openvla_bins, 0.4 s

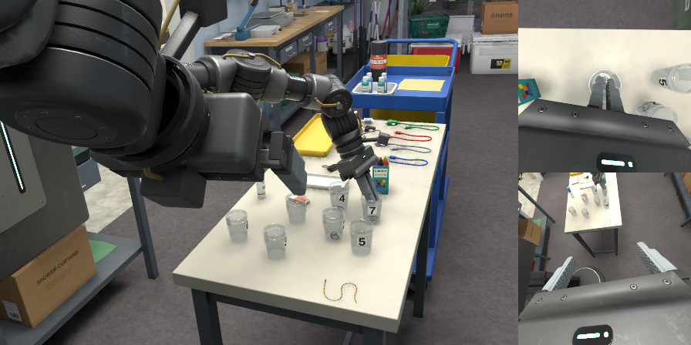R -26 5 427, 29 29 91, 95 3 -31, 110. L 280 63 1225, 41 90 13, -60 38 -70, 7. Camera 655, -8 -91 -42

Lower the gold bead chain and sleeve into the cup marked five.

128 128 128 128 128 128 255 124 108 114 129 134 131 20
